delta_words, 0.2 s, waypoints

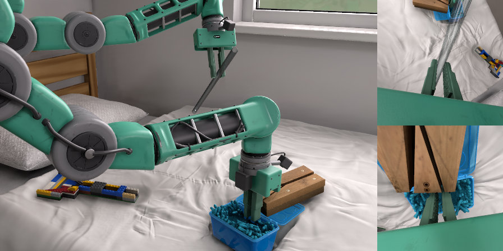R 145 511 794, 1 100 0, 64 0 -77, 10. L 85 260 1114, 9 91 -41, -97 0 -22, 15. Base. Camera 595, 0 34 94, 100 0 0

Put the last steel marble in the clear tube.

R up 54 away 1 tipaway 0 close 10 L right 0 tipaway 0 close 15
